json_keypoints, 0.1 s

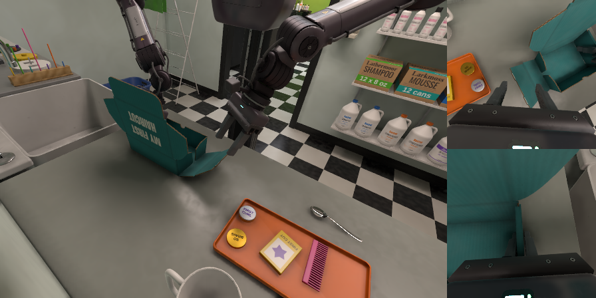R 535 -110 21, 54 -2 -84, 1 -100 3, 13. L 517 216 146, 33 -29 -90, -53 -85 8, 60. Base. Camera 914 422 475, -69 -37 -62, -53 84 9
{"right": {"points": [469.6, -107.9, 121.7, 534.6, -94.2, 20.5, 534.8, -126.7, 21.5]}, "left": {"points": [476.8, 250.7, 253.7, 495.8, 181.8, 149.2, 538.1, 249.9, 142.9]}, "base": [0.0, 0.0, 0.000]}

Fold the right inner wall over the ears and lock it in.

{"right": {"points": [469.9, -104.8, 104.5, 538.6, -93.4, 5.4, 538.3, -125.8, 6.8]}, "left": {"points": [468.6, 286.0, 244.9, 508.9, 213.6, 149.3, 534.0, 288.9, 136.6]}, "base": [0.0, 0.0, -0.001]}
